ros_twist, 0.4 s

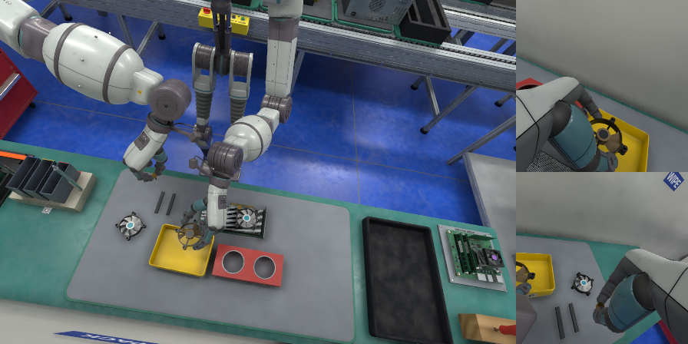R 617 -74 190, 0 0 -100, 72 -69 0, 0, tips 21 43 153, 24 72 155, 9 56 79. L 748 65 101, 42 -55 -72, -79 -61 0, 43, tips 22 -14 153, 22 -100 155, 9 -55 79. Camera 941 196 888, -49 4 -87, -13 98 12

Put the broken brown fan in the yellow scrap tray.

right_twist: {linear: {x: 0.000, y: 0.000, z: 0.000}, angular: {x: 0.00, y: 0.00, z: 0.00}}
right_gripper: {position: 0.000}
right_thumb: {thumb_x: 0.000, thumb_y: 0.000, thumb_z: 0.000}
right_index: {index_x: 0.000, index_y: 0.000, index_z: 0.000}
right_middle: {middle_x: 0.000, middle_y: 0.000, middle_z: 0.000}
left_twist: {linear: {x: 0.096, y: -0.070, z: -0.021}, angular: {x: 0.01, y: -0.02, z: 0.48}}
left_gripper: {position: 0.028}
left_thumb: {thumb_x: 0.000, thumb_y: 0.000, thumb_z: 0.000}
left_index: {index_x: 0.000, index_y: 0.000, index_z: 0.000}
left_middle: {middle_x: 0.000, middle_y: 0.000, middle_z: 0.000}
